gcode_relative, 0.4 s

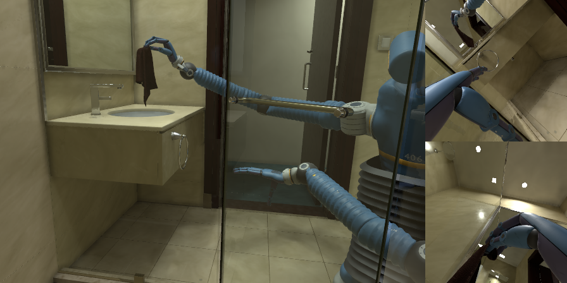R 776 -919 1108, 99 -13 -1, 1 0 100, 0, tips 15 33 144, 23 47 143, 6 47 142, -11 42 137. L 507 -431 507, 26 -49 -84, -39 74 -55, 116, tips 15 27 139, 27 -161 111, 4 -173 117, -18 -163 112. Camera 1355 408 976, -57 -79 -21, -81 58 2

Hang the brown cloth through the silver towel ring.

T1 G91 G1 X42.7 Y-38.9 Z-0.7 A0.8 B4.4 C-1.5 S0.5
T2 G91 G1 X-0.2 Y-0.2 Z0.0
